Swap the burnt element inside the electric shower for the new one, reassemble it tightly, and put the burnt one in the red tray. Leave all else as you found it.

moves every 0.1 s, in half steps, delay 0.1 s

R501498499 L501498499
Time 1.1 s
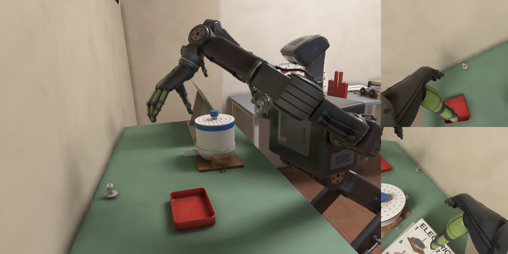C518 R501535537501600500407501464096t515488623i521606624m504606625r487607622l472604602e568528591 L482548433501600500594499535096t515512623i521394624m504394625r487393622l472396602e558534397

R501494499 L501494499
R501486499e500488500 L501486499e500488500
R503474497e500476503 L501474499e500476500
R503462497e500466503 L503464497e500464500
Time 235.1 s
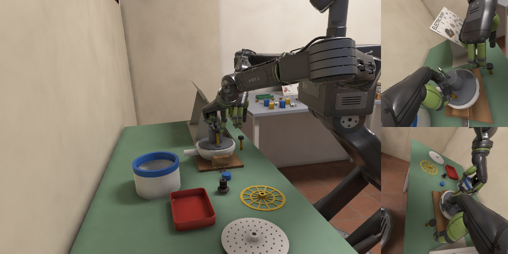C518 R548583511499600500453500412068t515505624i524589626m506589626r490540566l478539559e570526608 L520579480498599513543513411016t517469624i524438625m506438625r490457556l478459551e574520392

Re500500500 L500510494514564512500t497482494e494598497
L499510496509576516500e480578519
L499510499504592519500i499511496m499514493
L500508500499602523500
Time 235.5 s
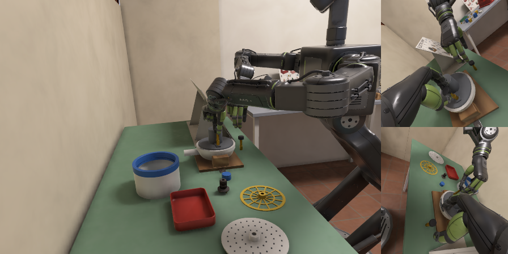C518 R548583511499600500453500412068t515505624i524589626m506589626r490540566l478539559e570525608 L520579480498598521486521403016t516468623i524437626m506436626r490457556l478459551e569535396

L500508503498604524500e441510577
L500508503498604524500e443496583
L503508503498606524500e449490589
L503506503497578517500e465486565
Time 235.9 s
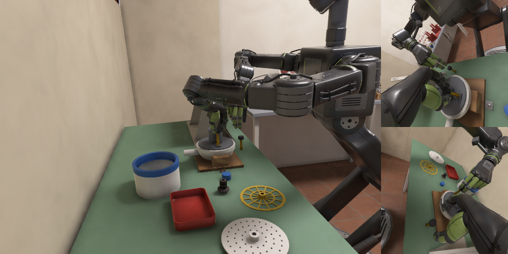C518 R548583511500600500453500412068t515505624i524589626m506589626r490540566l478539559e569525608 L520579480497597523419511442016t515469623i525439625m506436626r490457556l478459551e557535413

L501506504498536507500i498507498m500515493
hold
R501494499500500500500
hold
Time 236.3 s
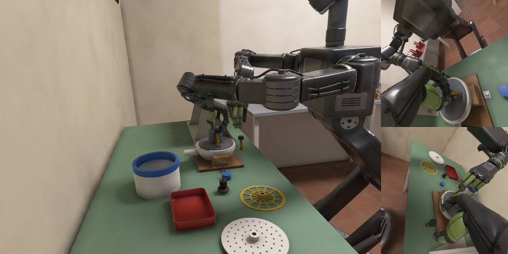C518 R548583511500600500453500412068t515505624i524589626m506589626r490540566l478539559e570526608 L520579480498597522411508456016t515469623i524440625m506437625r490457556l478459551e555534417

Lt500483495m499513494
L501504501t500492498i499503499m500507497
L501500501t500501500i500499500m501500500
L503500500503486497500t500502500i500498500m500498500
L503500497510466493500t500504500i500496500m500496500
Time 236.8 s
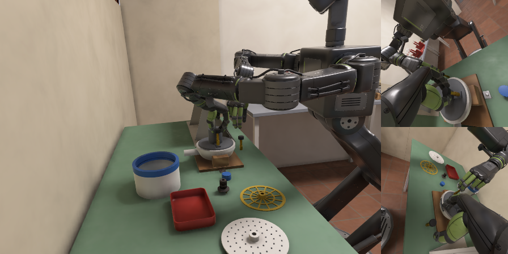C518 R548584511500600500453500412068t515505624i524589626m506589626r490540566l478539559e570526608 L520579480498597523413509452020t515471624i525438625m507435626r490457556l478459551e556534415

L503498494512440486500t500506500i500493500m500493499r500501502l500501502
L504496496512414478500t500506500i499492500r500501504l501503503e548514422
L503498497509398472500t500503501m500497500r500503505l500502505
L503498497507394469500i499498500r500501506e565500420
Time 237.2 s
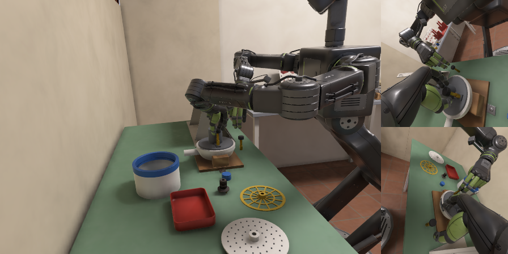C518 R548584511500600500453500412068t515505624i524589626m506589626r490540566l478539559e570526608 L520579480497596528457524413033t515477624i524430625m507429625r490459560l479461554e566537400

L503496500504404472500r500500504l500500502
L501494504498418477500r500499503l501500502e538466459
L501496507492424480500r500500502
L503494506488432484500r500500502l501500502e515438489
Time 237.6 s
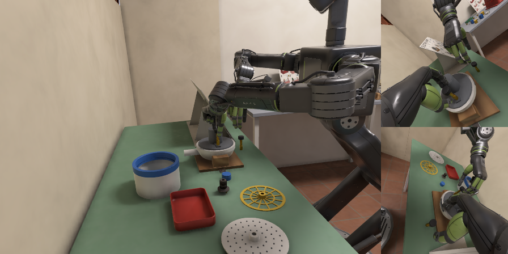C518 R548584511500600500453500412068t515505624i524589626m506589626r490540566l478539559e569526608 L520579480497597523524523406033t515477625i523430625m506429625r490459564l479461558e575530390

L503492506486442488500l500500502
L503492506483448491500r500501501
L503494509482448489500
L501494507483444491500
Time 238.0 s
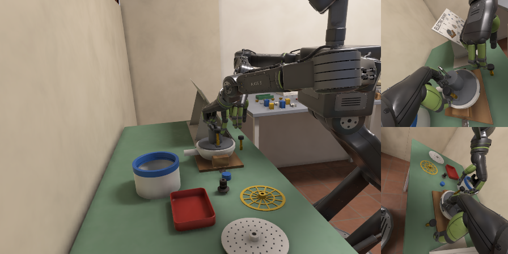C518 R548584511500600500453500412068t515505624i524589626m506589626r490540566l478539559e569526608 L520578480499599510562509422032t515477625i523430625m506429625r490460566l478461559e574517393

L501496504486438494500e479492522
L501496504489436497500e474526519
R503498500 L500496503492428497500e463528534
L501496501494412497500
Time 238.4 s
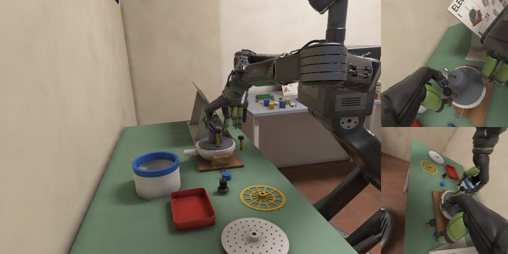C518 R548584511500600500453500412068t515505624i524589626m506589626r490540566l478539559e569526608 L520578480500600501592500460032t515477625i523430625m506429625r490460566l478461559e569518398

L501498501503396497500
L501500499514390498500
L502500496520404498500
L502500496511446498500
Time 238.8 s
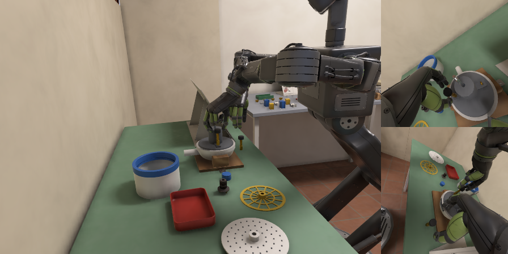C518 R548584511500600500453500412068t515505624i524589626m506589626r490540566l478539559e570526608 L520578480499600509594498534032t515477625i523430625m506429625r490460566l478461559e560519409

L503500497503482497500
hold
L503498500500500500500
hold
L503500500504486499500t500494500i500503501m500505500e497496506
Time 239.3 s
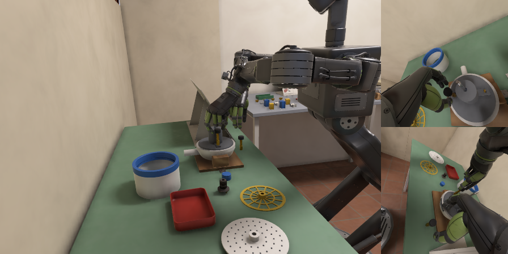C518 R548584511500600500453500412068t515505624i524589626m506589626r490540566l478539559e570526608 L520578480498599510591497541032t515477625i523430625m506429625r490460566l478461559e560519411

L501504499517448492500
L502504496524418488500t500494500i500504501m500505500
L500504497517420486500t500495500i500506500m500505500e482510533
L500500500509436486500t501500500i500507500m500505500
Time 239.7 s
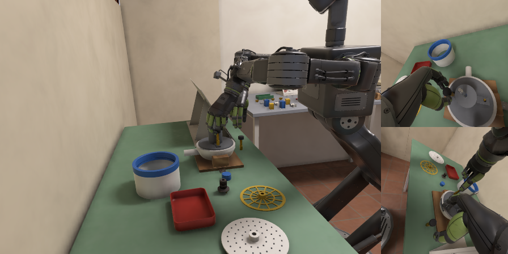C518 R548584511500600500453500412068t515505624i524589626m506589626r490540566l478539559e570526608 L520579480498598522566485574023t514472625i524433626m506434625r490460566l478461559e557521416

L500498500502452487500i500507500m500505500
L501498501497464491500t501496499i500503499m500502499e489490529
L504498502497474494500t501486497i499504498m500505498r500500499l501500499e493478525
L504498502500490497500t502479494i499506497m499508496r500500497l501500497
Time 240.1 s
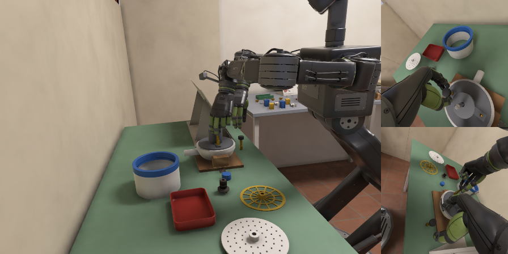C518 R548584511500600500453500412068t515505624i524589626m506589626r490540566l478539559e569526608 L519579480497597522535480591020t514473625i524438626m507436626r490460566l478461559e554519422

L503498500500516503500t502480494i499507497m499509496
L501498499497542508500t502483495r500500497l501500497e509492481
L503496500490570512500r500500497l501500497
L503496500482590516500t500484495
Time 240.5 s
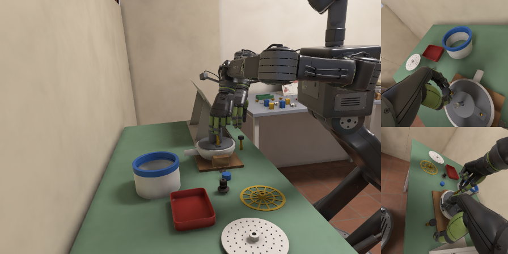C518 R548583511500600500453500412068t515505624i524589626m506589626r490540566l478539559e570526608 L519579481498598521553483583018t515470625i524438625m506437625r490460562l479461556e556517418

L503496503477598513500t500482495i498508498r500500497l500500498
L503496503476598509500t499480494i498510498m500510496r500500497l500500498
L501498501479598506500t499479493i498512497m500512495l500499498
L501498499486600505500i498513496r500499498
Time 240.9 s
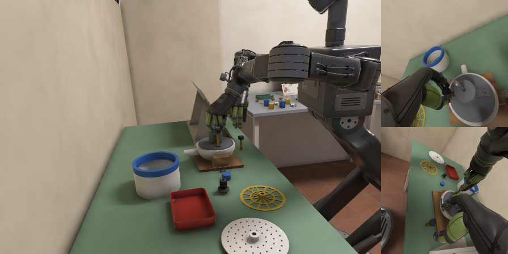C518 R548583511500600500453500412068t515505624i524589626m506589626r490540566l478539559e570526608 L520579481501600505596498528017t516469624i524437626m506436626r491460559l479461553e561517409

L501498499493602504500l500499499e545504434
L500498497497596503500i498512496l500499499
L502498496503584503500r499499499
L502500496508574503500
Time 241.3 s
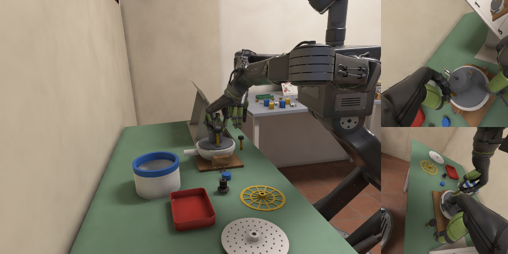C518 R548584511500600500453500412068t515505624i524589626m506589626r490540566l478539559e570526608 L520579481500600499590499456016t515468624i524438626m506436626r491460557l479459552e570519397

L502500496513570505500
L502500496515566508500i498511496m500513494r500498499l500499499
L500500494517560509500
Re500498500 L499500496517560509500e506560489
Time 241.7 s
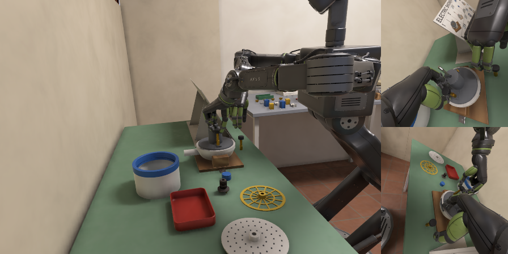C518 R548584511500600500453500412068t515505624i524589626m506589626r490540566l478539559e570526608 L520579480499600509556508418016t514468624i524438626m507435626r490458556l478459551e574525391

Re500496500 L500500497517566512500e497584500
L500500497515572516500t501482494i497513495m499515493e488588514
L499500499511580517500
L500500500504590519500
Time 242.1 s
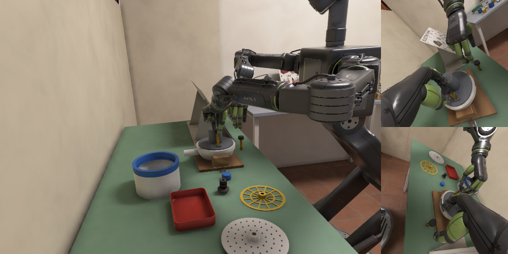C518 R548584511500600500453500412068t515505624i524589626m506589626r490540566l478539559e570525608 L520579480497598520508520402016t514467623i524437626m507434627r490457556l478458551e572540394

L500500503499596520500
L501500504499596520500
L503500503499598520500e446492580
L503498503498598521500e450478582
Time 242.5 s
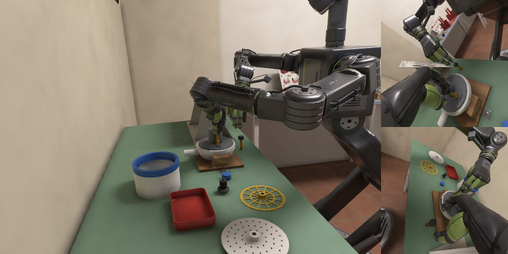C518 R548584511500600500453500412068t515505624i524589626m506589626r490540566l478539559e569525608 L520579480497598522439515422016t513468624i524438625m507435627r490457556l478458551e560541409

L503498503498576515500t504482494i498511496m499516492
L503498503498536507500
L504498502500510503500
L503498500
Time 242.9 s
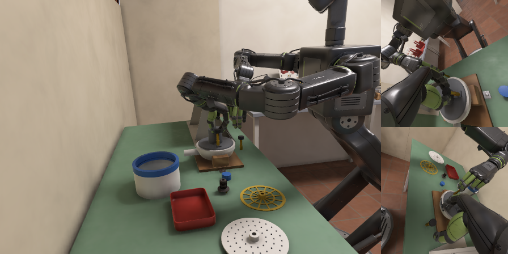C518 R548584511500600500453500412068t515505624i524589626m506589626r490540566l478539559e569525608 L520579480497598522411507456017t514469624i524439625m507436626r490457556l478458551e556539417

Lt502486497i499506499m498510495
Lt501493498i499503499m499505497
Lt500500499i500501500m501500500
L503500500504488496500t500502500i500498500m501498500
L503498497509468492500t500504500i500496500m501496500
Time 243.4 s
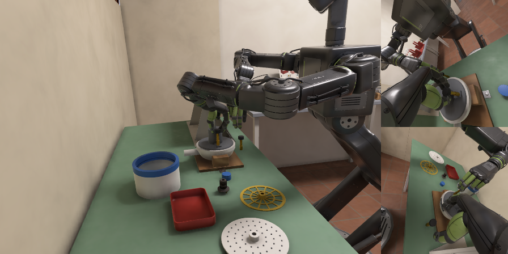C518 R548584511500600500453500412068t515505624i524589626m506589626r490540566l478539559e569525608 L520579480497597522411508455019t514471624i524438625m507435626r490457556l478458551e556539416

L502498496512442486500t501506500i500492500m500493499r500501502l500501501e532514443
L503498497512416478500t501506500i500492500m499494499r500503503l500502505
L504498496509400472500t501503500i500495500m499497500r500502506l500501504e558512416
L503496497508394471500m499500500r500501504l501502504
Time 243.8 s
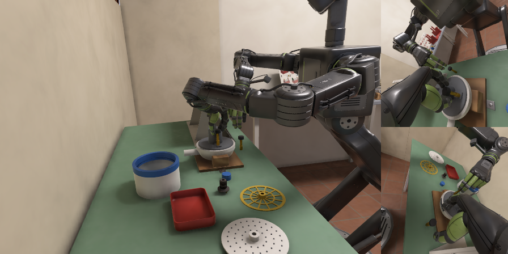C518 R548584511500600500453500412068t515505624i524589626m506589626r490540566l478539559e570525608 L520579480497596528446522419033t514477624i524430625m507429625r490459558l478460553e566542401

L503496500504402472500l501501504
L503496503498414474500r500500502l501501504e543466452
L501496504494422479500r500500502
L503494506488428484500r500500502
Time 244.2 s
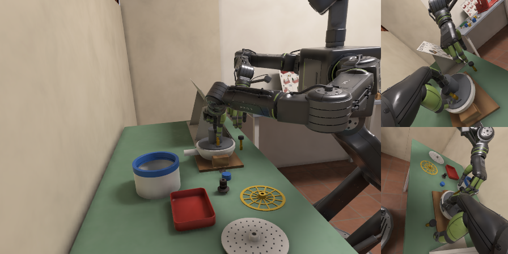C518 R548584511500600500453500412068t515505624i524589626m506589626r490540566l478539559e570525608 L520579479498597525516525404033t515477624i524429625m506429625r490460563l479461558e575537390

L504492507483438488500r500500502l500500501
L503492509482442489500r500500502
L503494509481440488500r500500502
L501496507483434491500e475486523
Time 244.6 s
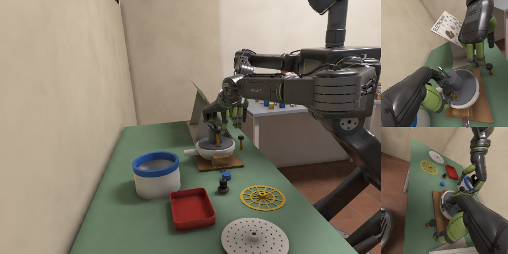C518 R548583511500600500453500412068t515505624i524589626m506589626r490540566l478539559e570525608 L520579480498599511560509421033t515477624i524429625m506429625r490460565l479461559e574527391

L500494506486426494500
L500494503489420497500
L500496503493410498500
L501498501500400497500
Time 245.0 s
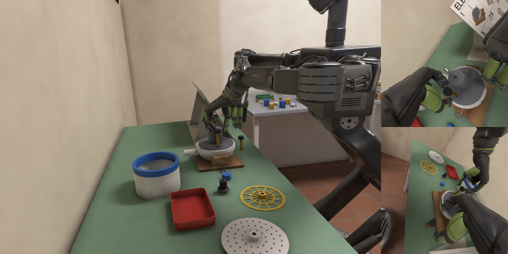C518 R548584511500600500453500412068t515505624i524589626m506589626r490540566l478539559e569525608 L520578480500600501594500466033t515477624i524429625m506429625r490460566l479461559e566525400

L501498499511394498500e457494562
L502500496519398496500
L502500496514436498500
L503500497506476497500
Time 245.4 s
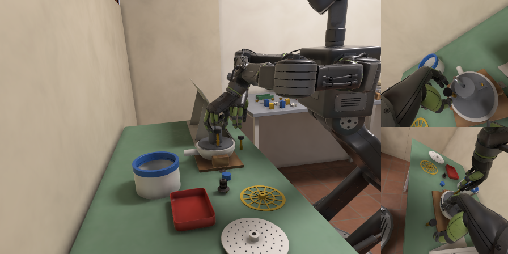C518 R548584511500600500453500412068t515505624i524589626m506589626r490540566l478539559e570525608 L520578481499600510593498537033t515477624i524429625m506429625r490460566l479461559e559525410

hold
hold
hold
hold
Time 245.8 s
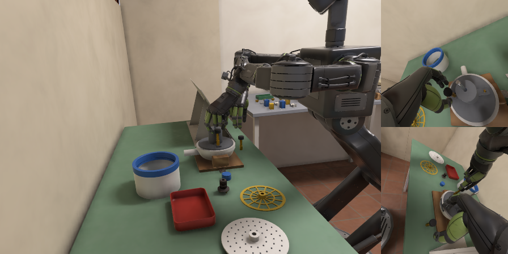C518 R548584511500600500453500412068t515505624i524589626m506589626r490540566l478539559e570525608 L520578480499599511591497541033t515477624i524429625m506429625r490460566l479461559e559526410

hold
L503500503
hold
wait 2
L502500496514456495500t500496500i500504500m500505500
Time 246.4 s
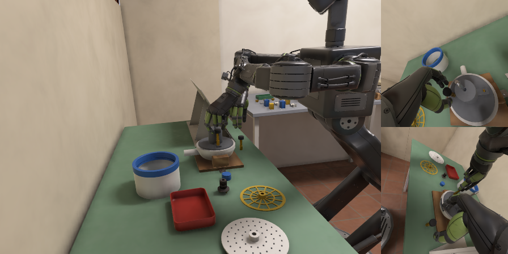C518 R548584511500600500453500412068t515505624i524589626m506589626r490540566l478539559e570525608 L520578481499599511591496541033t515477624i524429625m506429625r490460566l479461559e559526410

L502504496524416488500e483514526
L501504499520416487500t500496500i500504500m500505500e482496536
L500502500510432488500t500496500i500504500m500505500e484470539
L501498501503448489500t500496500i500504500m500505500e487464539
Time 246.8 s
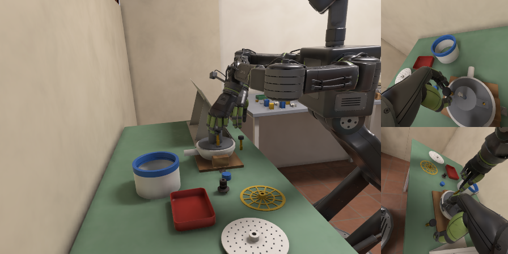C518 R548584511500600500453500412068t515505624i524589626m506589626r490540566l478539559e569525608 L520579480498597523557482580024t515473624i524434625m506434625r490460566l479461559e555524417

L503496500499460490500t500501500i500504500m500501500e490470534
L503498500499474493500i500504500m500500499e493478525
L503498500500486497500t501498500i499500500m500503499
L503498500500510503500t501490498i499503499m500507498r500500499l500500499
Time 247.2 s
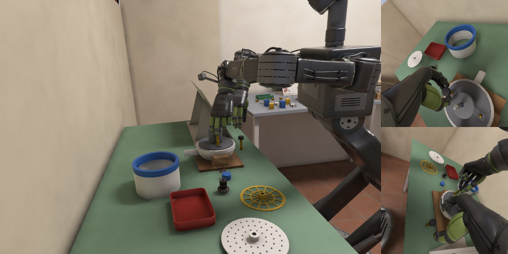C518 R548583511500600500453500412068t515505624i524589626m506589626r490540566l478539559e570525608 L519579480497597522533480592022t515473624i524438625m507435626r490460566l479461559e554520422

L503496500497536508500t502483496i498506498m499510497r500500497l501500497e508492485
L503496503490566512500i499507498
L503496503484588515500t500485496i499507498r500500497e518484467
L503496503478596512500t499485495i499508497m500509496r500500497l501500497
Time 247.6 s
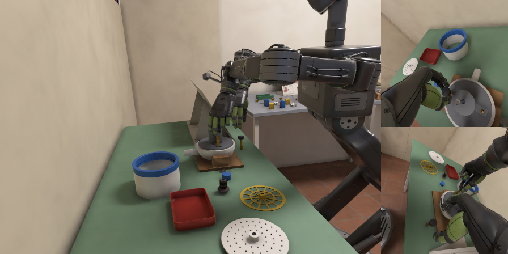C518 R548584511500600500453500412068t515505624i524589626m506589626r490540566l478539559e570525608 L520579481498598518564487575018t516470624i524437625m506436626r490460563l479461557e557517417

L503496503476598509500t499484495i499509497m500510496
L503496503479598506500t499483495i498510497m500512495r500500497
L503496503483598505500t499482494i498511496r500500497l500500498
L503498500491598503500m500513494
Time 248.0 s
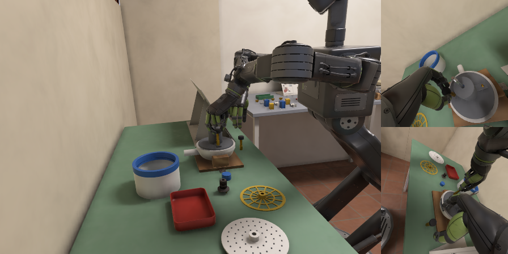C518 R548584511500600500453500412068t515505624i524589626m506589626r490540566l478539559e570525608 L520579481501600502599499512017t516469624i524438625m506436626r491460560l480461554e562517407

L501498499499598501500r500499498l500499498
L503498497504586504500i498510497e542512445
L503498497507578504500
L501498499510572505500r499499499l500499499
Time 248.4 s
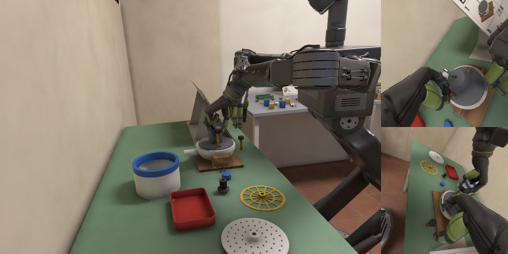C518 R548583511500600500453500412068t515505624i524589626m506589626r490540566l478539559e570525608 L520579481500600501584501446017t516468624i524438625m506436626r491459558l479460552e571520395

L503498497514564506500
L503500497517560509500
L500500497517560509500t499483494r500499499l500499499e508554488
Re500500500 L500498497515566513500e499580499
